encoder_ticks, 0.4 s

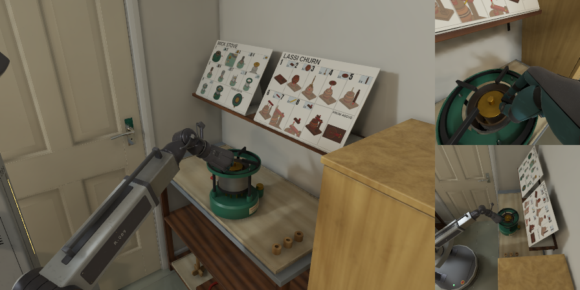R joints -40 109 112 -30 -68 98, 652 398 241, 41 53 -74, 74 -67 -7, 0, tips 16 40 122, 16 61 122, 7 33 70, -8 29 64, -17 31 56. Torso joints 496. Base. Camera 268 -630 845, 29 86 -43, 94 -33 -3
1598,3288,112,1701,1270,3165,0,16,40,122,16,61,122,7,33,70,-8,29,64,-17,31,56,496,0,0,2048

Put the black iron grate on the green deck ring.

1599,3288,112,1703,1269,3163,5,16,31,122,15,67,123,7,35,81,-9,30,75,-17,30,64,496,0,0,2048
